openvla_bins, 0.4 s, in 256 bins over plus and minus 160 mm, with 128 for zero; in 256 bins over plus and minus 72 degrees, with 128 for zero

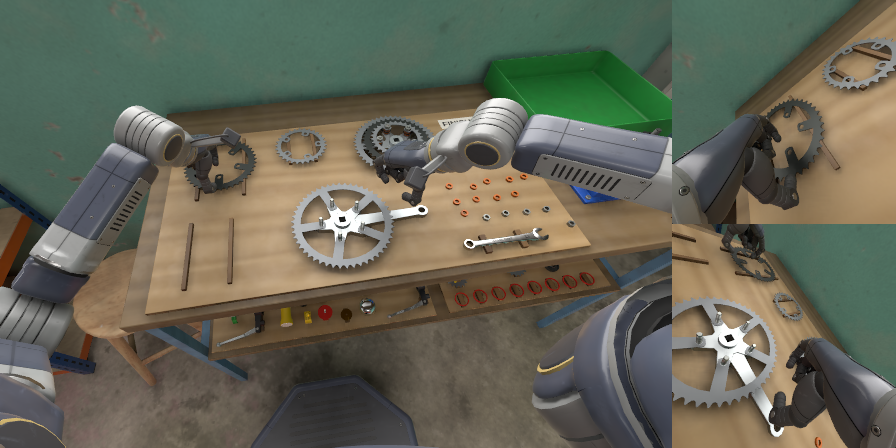R 118 -65 613, 0 56 83, -63 -65 43, 24, tips 17 20 107, 17 74 107, 7 44 74, -10 40 66, -21 39 60. L -266 -105 679, 0 56 83, 14 82 -55, 35, tips 15 -12 111, 15 -82 112, 6 -44 74, -10 -41 66, -21 -39 60. Base. Camera 538, 0 -56 -83

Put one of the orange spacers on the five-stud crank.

191 106 144 128 131 132 63 128 128 128 128 128 128 128 128 128 128 128 128 128 128 128 128 128 128 128 128 128 93 128 128 128 128 128 128 128 128 128 128 128 128 128 128 128 128 128 128
